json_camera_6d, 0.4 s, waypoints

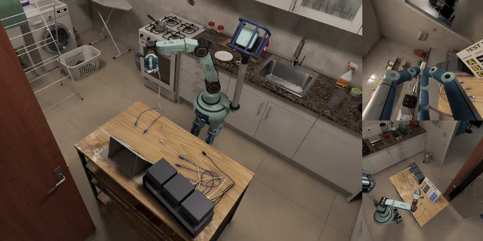R -188 -315 1625, 7 75 -65, 1 65 76, 3, tips 0 -14 146, 7 5 146, -3 6 143. Base. Camera 1574, 6 -69 -72
{"arm": {"position": [-0.188, -0.315, 1.625], "rotation": [-0.998, 0.060, -0.036, 0.012, 0.655, 0.756], "gripper": 0.003, "thumb": [0.000, -0.014, 0.146], "index": [0.007, 0.005, 0.146], "middle": [-0.003, 0.006, 0.143]}, "base": [0.000, 0.000, 0.000]}

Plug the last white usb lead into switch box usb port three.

{"arm": {"position": [-0.156, -0.254, 1.642], "rotation": [-0.995, 0.083, -0.058, 0.010, 0.653, 0.757], "gripper": 0.004, "thumb": [0.000, 0.004, 0.136], "index": [-0.014, -0.008, 0.130], "middle": [0.011, -0.006, 0.131]}, "base": [0.000, 0.000, 0.000]}
